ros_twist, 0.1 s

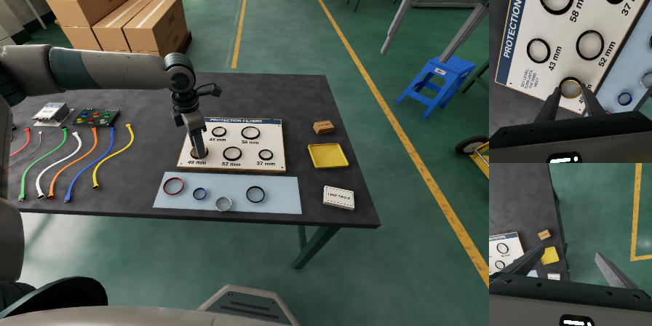R 749 -341 1096, 0 0 -100, -20 -98 0, 128. L 566 232 832, 0 0 -100, -79 -61 0, 50. Camera 131 11 1338, 62 9 -78, 15 -99 0

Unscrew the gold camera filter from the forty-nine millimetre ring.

right_twist: {linear: {x: 0.000, y: 0.000, z: 0.000}, angular: {x: 0.00, y: 0.00, z: 0.00}}
right_gripper: {position: 0.128}
left_twist: {linear: {x: 0.000, y: 0.000, z: 0.000}, angular: {x: 0.01, y: 0.00, z: 1.05}}
left_gripper: {position: 0.047}
